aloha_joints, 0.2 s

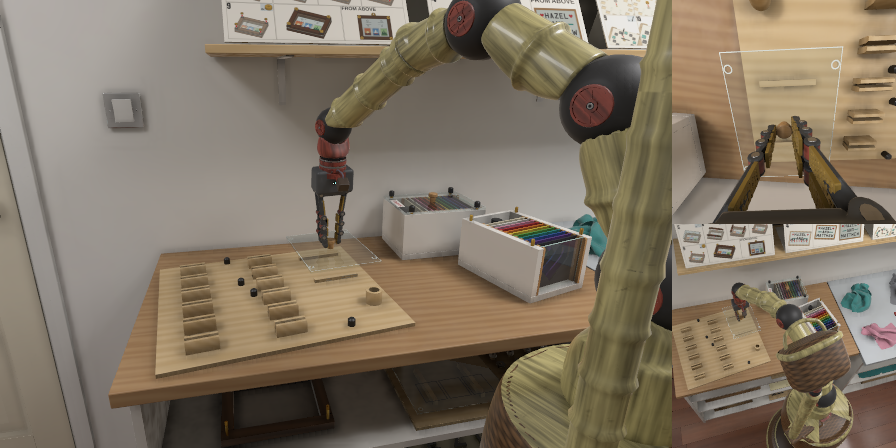R joints -8 23 28 72 -2 52 18, 717 88 95, 10 -2 -99, 16 99 0, 24. Torso joints 114. Base. Camera -204 584 487, 83 -46 -32, -48 -87 0
[-0.139, 0.401, 0.482, 1.248, -0.041, 0.909, 0.322, 0.18, 0.114, 0.000, 0.000, 0.000]

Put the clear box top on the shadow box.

[-0.106, 0.326, 0.460, 1.282, -0.034, 0.973, 0.284, 0.00, 0.115, 0.000, 0.000, 0.000]
